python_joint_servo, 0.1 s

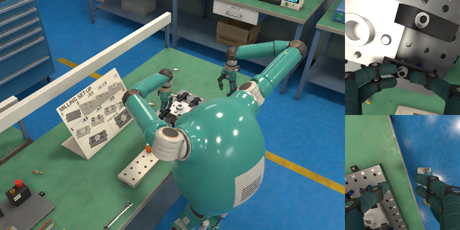R joints 67 115 -67 133 102 -71 -144, 282 -399 169, 4 1 -100, -100 0 -4, 42, tips 0 -30 146, 12 28 146, -12 29 147. L joints 95 11 -83 67 -89 80 -165, 445 -107 76, 0 0 -100, -51 86 0, 18, tips 0 19 129, 12 -16 130, -12 -16 130. Torso joints 489. Base. Camera -661 811 1311, 56 -49 -66, -65 -76 1
right.servo_j([1.167, 2.004, -1.169, 2.325, 1.775, -1.233, -2.518])
right.gripper.move(0.042)
right.move_thumb(0.000, -0.030, 0.146)
right.move_index(0.012, 0.028, 0.146)
right.move_middle(-0.012, 0.029, 0.147)
left.servo_j([1.667, 0.199, -1.445, 1.170, -1.546, 1.397, -2.883])
left.gripper.move(0.018)
left.move_thumb(0.000, 0.019, 0.129)
left.move_index(0.012, -0.016, 0.130)
left.move_middle(-0.012, -0.016, 0.130)
torso.move(0.489)
base.move(0.000, 0.000, 0.000)

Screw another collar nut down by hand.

right.gripper.move(0.041)
right.move_index(0.012, 0.029, 0.146)
left.servo_j([1.666, 0.199, -1.445, 1.170, -1.546, 1.397, -2.882])
left.gripper.move(0.021)
left.move_index(0.012, -0.019, 0.131)
left.move_middle(-0.012, -0.019, 0.130)
